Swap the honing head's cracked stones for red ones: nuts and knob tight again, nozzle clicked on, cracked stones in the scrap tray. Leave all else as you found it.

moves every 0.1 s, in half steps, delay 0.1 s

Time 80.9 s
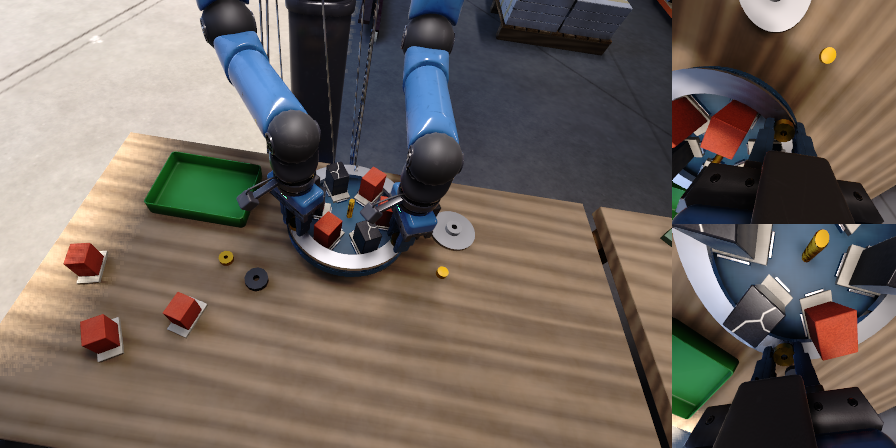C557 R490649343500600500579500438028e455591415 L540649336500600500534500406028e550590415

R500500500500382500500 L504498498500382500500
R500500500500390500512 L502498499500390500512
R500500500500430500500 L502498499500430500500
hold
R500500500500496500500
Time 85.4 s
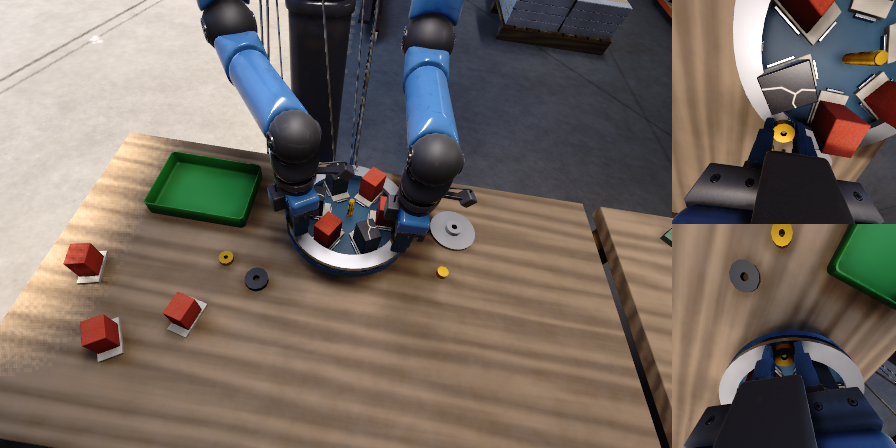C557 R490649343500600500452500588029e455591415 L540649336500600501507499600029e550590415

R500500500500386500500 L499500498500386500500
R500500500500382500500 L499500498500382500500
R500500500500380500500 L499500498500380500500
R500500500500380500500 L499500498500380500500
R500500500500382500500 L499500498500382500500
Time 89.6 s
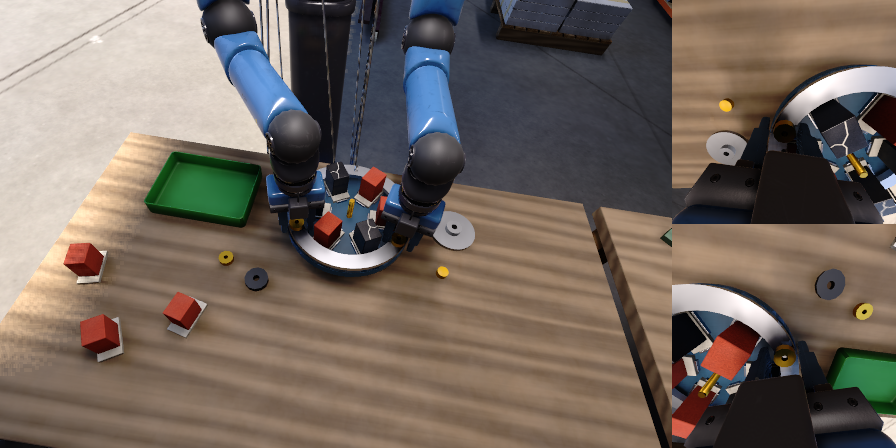C557 R490649343500600500400500493040e455591415 L540649336500600500412500548040e550590415

R498498501500618500500 L498500501500618500500
R500498500500618500500 L498500501500618500500
R500500500500610500478 L500500500498610501478
R500500500500568500500 L500498500498568501500
R500500500500524500500 L500498500499524498500
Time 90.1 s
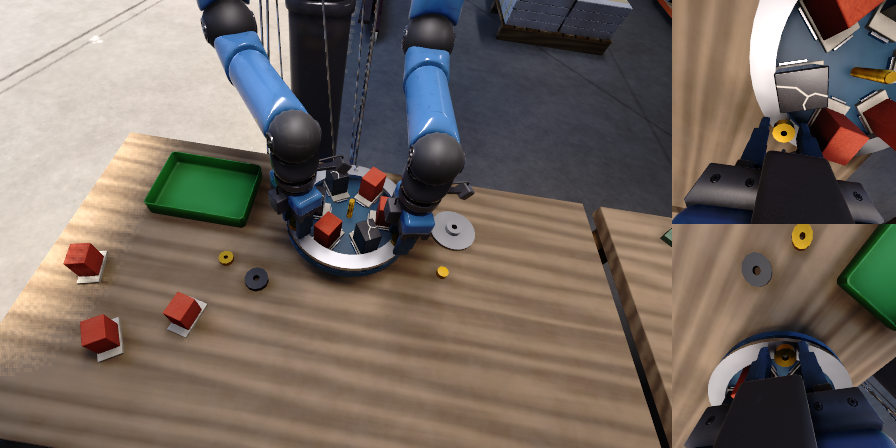C557 R490648343500600500449500586040e455591415 L540649336499600500503500600040e550590415

hold
L500500500500500500500
hold
R502498499499492498500 L500500500500492500500
R502498499499450498500 L500500500500450500500
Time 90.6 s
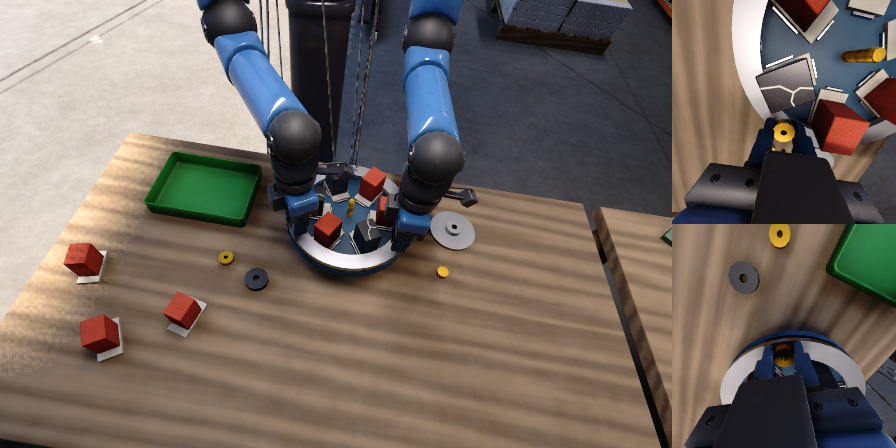C557 R489649343500600500459500591028e455591415 L540649336500600500514500599028e550590415

R502498499499406498500 L500500500500406500500
R502498499500386500500 L500500500500386500500
R502498499500382500500 L500500500500382500500
R502498499499382498500 L499500498500382500500
R500498500499382498500 L501500497500380500500
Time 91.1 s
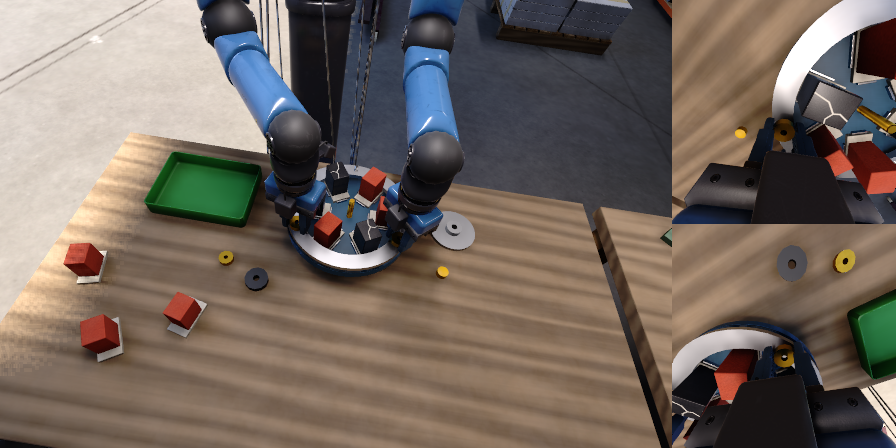C557 R490649343500600500405500532028e455591415 L540649336500600500438500578028e550590415

R500498500500380500500 L501500497498380501500
R500498500500380500500 L501500497498382501500
R500498500500382500500 L501500497500382500500
R500498500500382500500 L502500499500380500500
R499498498500382500500 L502500499500380500500
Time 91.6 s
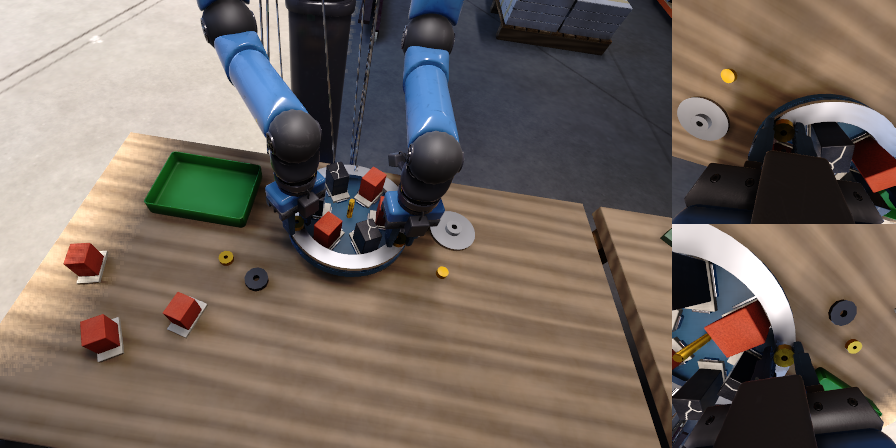C557 R490648343500600500430500429028e455591415 L540648336500600500402500478028e550590415

R499498498500382500500 L504500498500382500500
R497498499500382500500 L504500498500382500500
R497498499500380500500 L504500498499380498500
R498498496500380500500 L502500499499380498500
R498498496500382500500 L502500499500382500500
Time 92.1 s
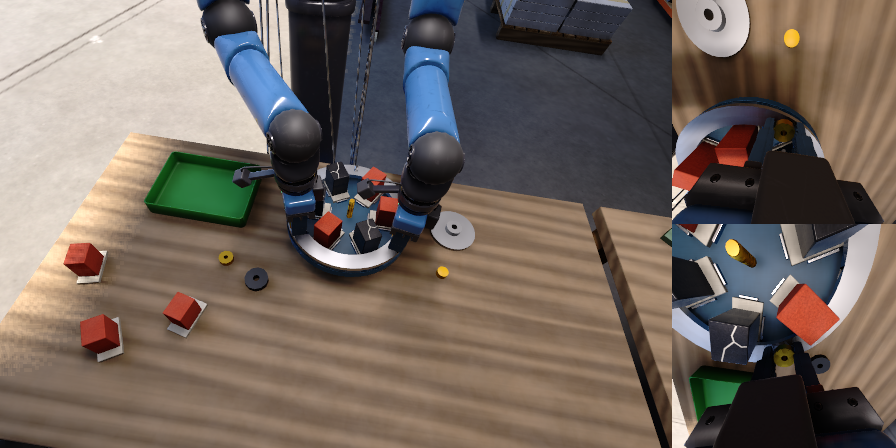C557 R490648343500600500534500406028e455591415 L540648336500600500478500402028e550590415

R498498496500382500500 L503500501500382500500
R498498496498382501500 L503500501500382500500
R498498496498382501500 L503500501502380499500
R500498496498390501512 L503500501502388499512
R500498496498430501500 L503500501500432500500
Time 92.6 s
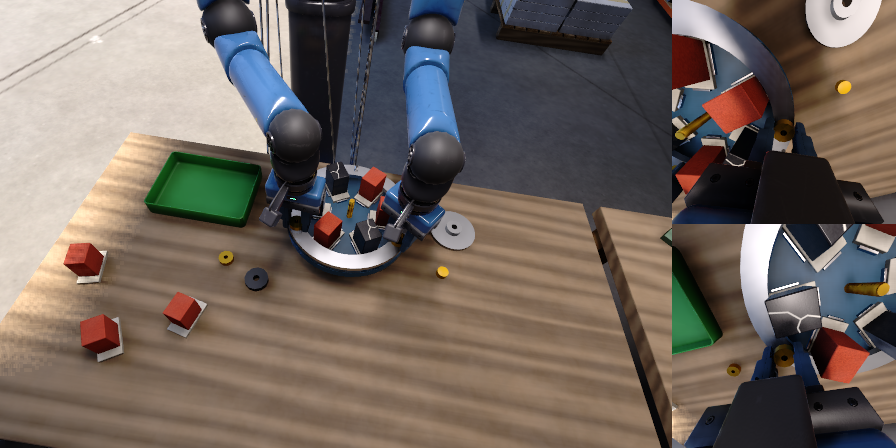C557 R490648343500600501599500490028e455591415 L540648336500600500578500438028e550590415

L503500501500476500500
hold
hold
R500500500500500500500
hold
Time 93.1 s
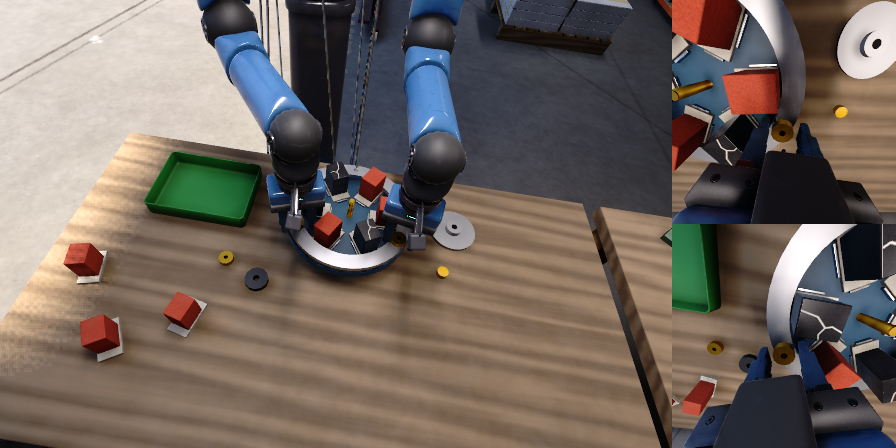C557 R490648343500600500598500520040e455591415 L541648336500600500594500465040e550590415

hold
hold
R498500501500550500500 L498500501500550500500
R498502501500600500500 L498500501500600500500
R498502501500618500500 L500500500500616500500
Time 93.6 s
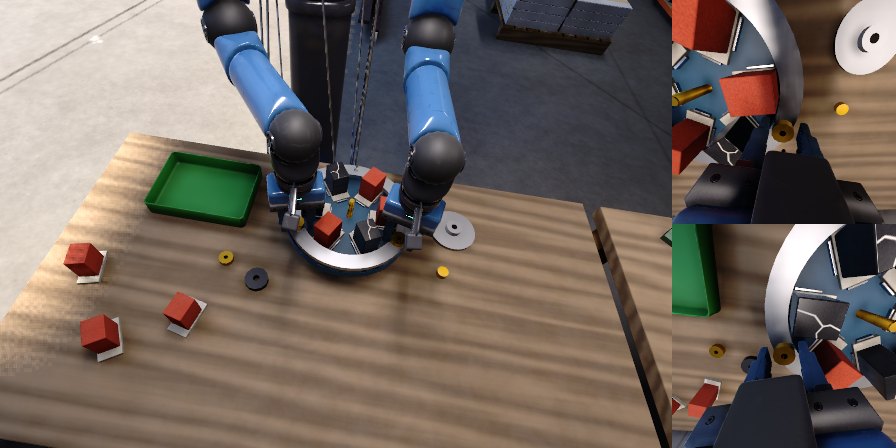C557 R490648343500600500600500506040e455591415 L540648336500600500587500451040e550590415

R499500503500618500500 L500500500499618498500
R501498502500618500500 L500500500499620498500
R500498500500618500500 L498498501500618500500
R500500500500618500500 L500498500500618500500
R500500500500618500500 L500500500500618500500
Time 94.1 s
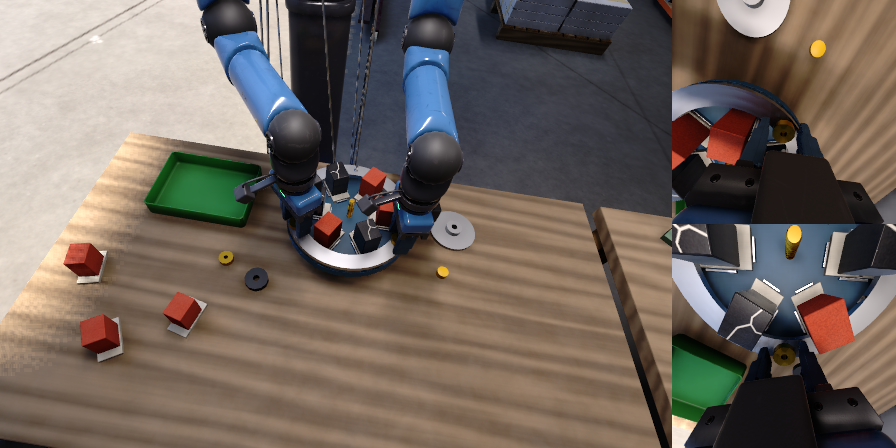C557 R489648343500600500549500413040e455591415 L540649336500600500494500400040e550590415

R500500500500618500500 L500500500500618500500
R500500500500620500500 L500500500500618500500
R500500500500620500500 L500500500500618500500
R501498502500618500500 L501500502502618499500
R500498500500618500500 L500498500500620500500
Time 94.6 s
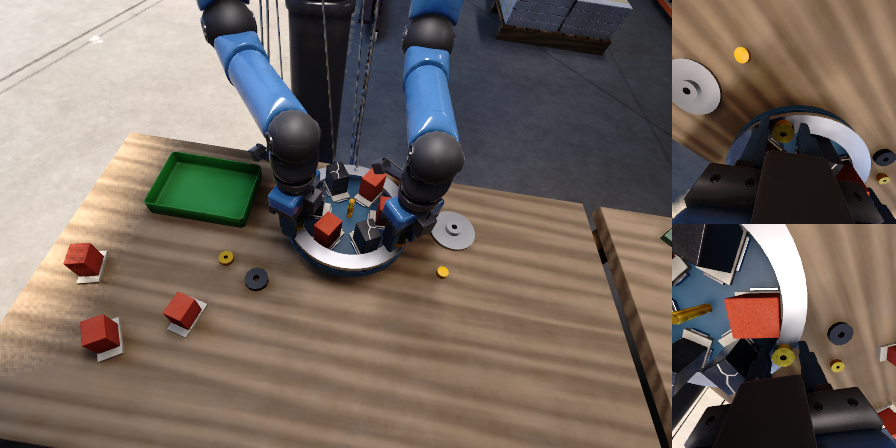C557 R489649343500600500442500418040e455591415 L540649336500600500408500461040e550590416

R500500500500618500500 L500498500500620500500
R500500500500618500500 L500500500500618500500
R500500500500618500500 L500500500500618500500
R500500500500618500500 L500500500500618500500
R500498500500618500500 L500498500500618500500
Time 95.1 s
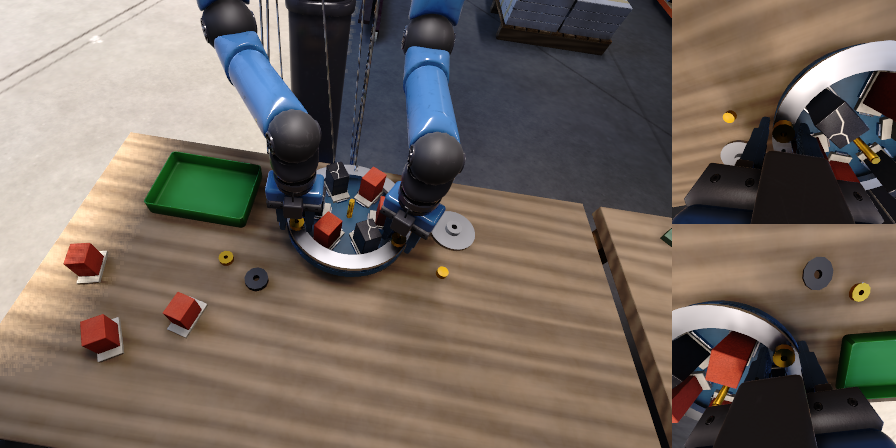C557 R489648343500600500401500516040e455591415 L540649336500600500426500567040e550590415

R500498500500618500500 L500498500500618500500
R500500500500610500477 L500500500500610500477
R501500502500570500500 L498500501500570500500
hold
hold
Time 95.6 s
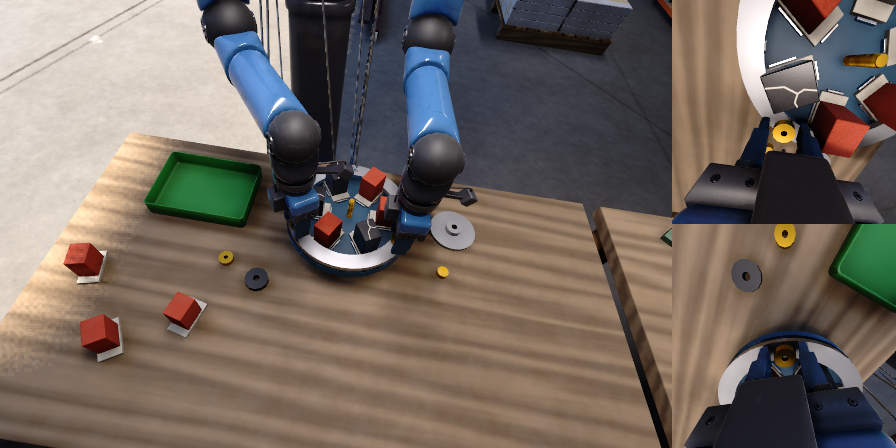C557 R489648343500600500457500590040e455591415 L540649336500600501513499599040e550590415

R498500501500500500500
hold
R500500500500492500500 L502500499498492501500
R500500500500450500500 L502500499497450499500
R500500500500406500500 L502500499499406498500
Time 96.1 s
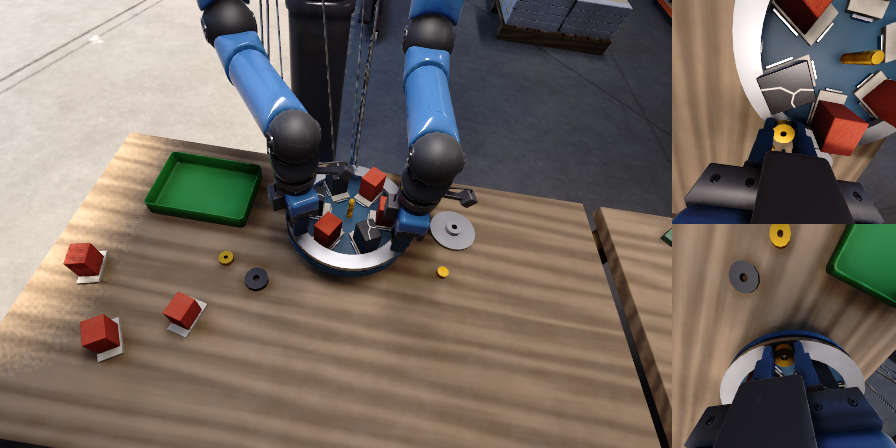C557 R490648343500600500457500590029e455591415 L540649336499600500512500599029e550590415

R500500500500386500500 L500500500500386500500
R500500500500382500500 L500500500500382500500
R498500501500380500500 L500500500500380500500
R498500501500380500500 L500500500500380500500
R498500501500382500500 L501500502500382500500
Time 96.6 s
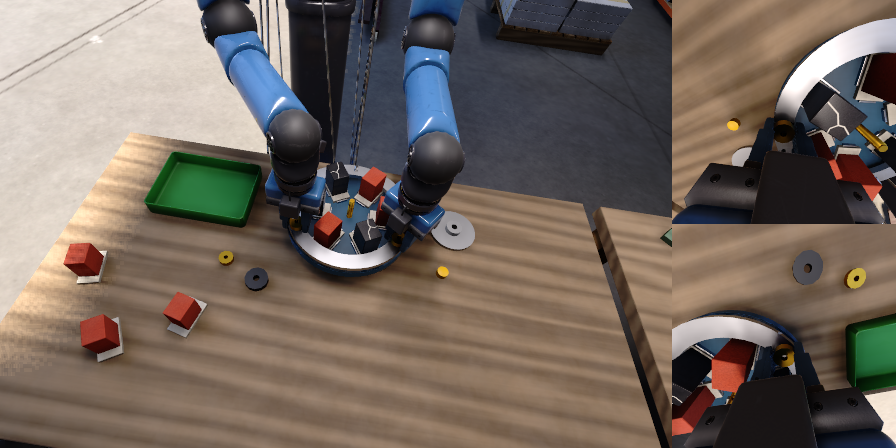C557 R490648343500600500401500510029e455591415 L540648336500600500422500562029e550590415

R498500501500382500500 L501500502500382500500
R498500501500382500500 L501500502500380500500
R497500499500382500500 L500500500500382500500
R497500499500382500500 L500500500500382500500
R497500499500380500500 L500500500500380500500
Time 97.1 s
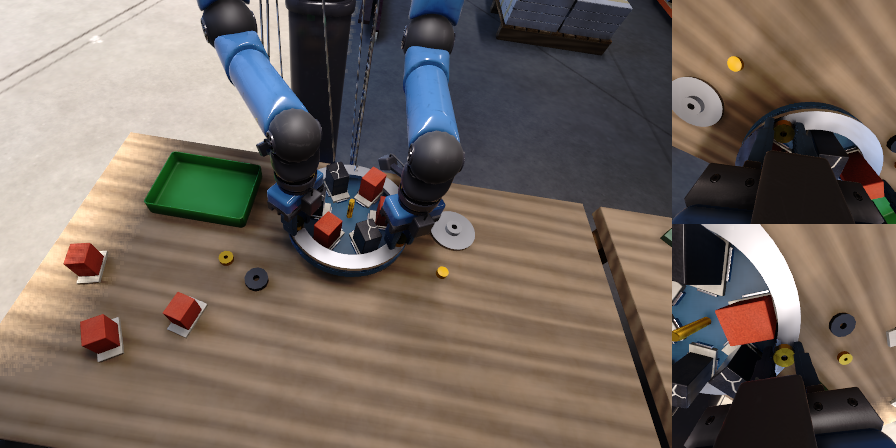C557 R490648343500600500447500415029e455591415 L540648336500600500410500457029e550590415

R497500499500380500500 L500500500500380500500
R497500499500382500500 L500500500500382500500
R497500499500382500500 L500500500500382500500
R497500499501382502500 L500500500500382500500
R497500499501382502500 L500500500500380500500
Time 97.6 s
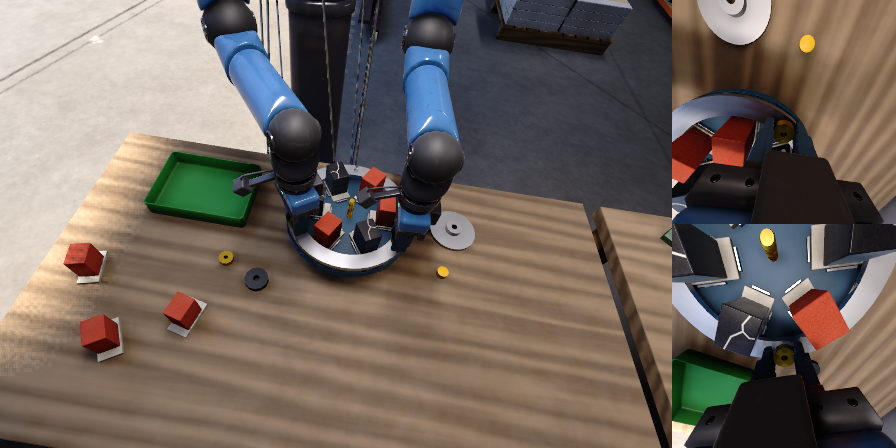C557 R490648343500600500554500416029e455591415 L540648336500600500500500400029e550590415

R497500499500380500500 L500500500500380500500
R497500499500380500500 L500500500500382500500
R497498499501390502500 L500498500500390500500
R499496498500432500500 L499496498500430500500
R499494498498476501500
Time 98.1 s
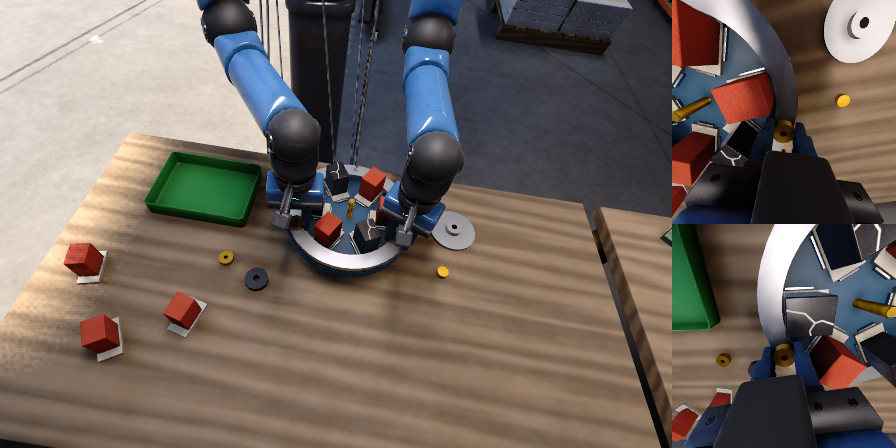C557 R490648343500600500600500510029e455591415 L540648336500600500589500455029e550590415

L500496500
L500496500498500501500
hold
hold
R499488498 L498490501
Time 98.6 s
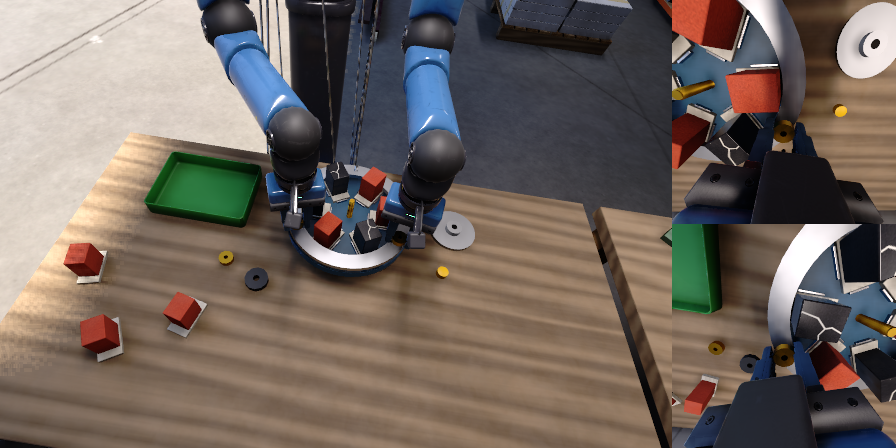C557 R489648343500600500598500520029e455591415 L540648336500600500594500465029e550590415

R500476500500500500500 L498476501
R500464500 L500464500
R500456500 L500456500
R500454500 L500454500
R498458501500504500500 L502458499500502500500
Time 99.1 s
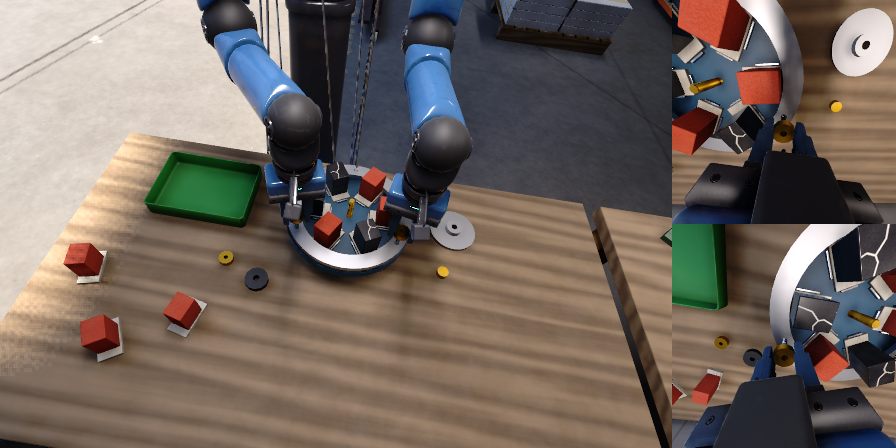C557 R489641343500600500598500520029e455591415 L540641336500600500594500465029e550590415

R491472500500520500500 L510472497502512499500
R480488497500538500500 L522488495502526499500
R461504496502562499500 L542504489500542500500
R441514496502584499500 L562516484500554500500
R419526494500592500500 L586530478500560500500
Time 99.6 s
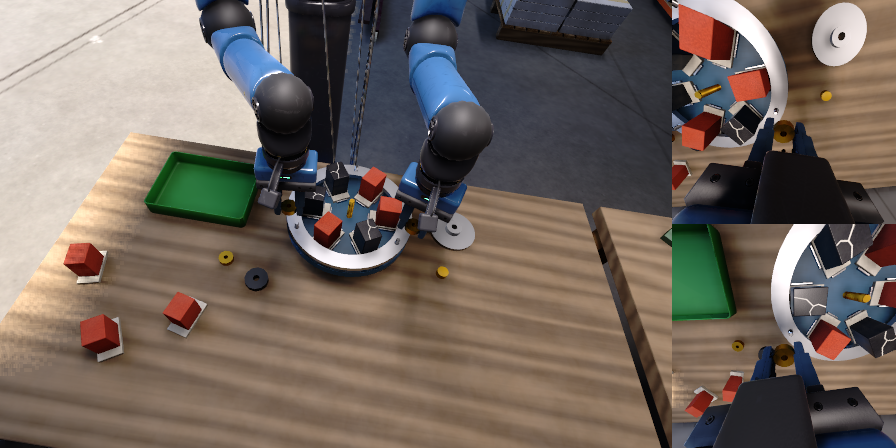C557 R485635342500600500600500492029e454591415 L545635334500600500585500447029e551590413

R404534491499592503500 L604542470500560500500
R397542491499594503500 L612552468499560498500
R396548489498594501500 L611558469497560499500
R397552491500592500500 L596562475497556499500
R399552491500592500500 L576564481499550498500
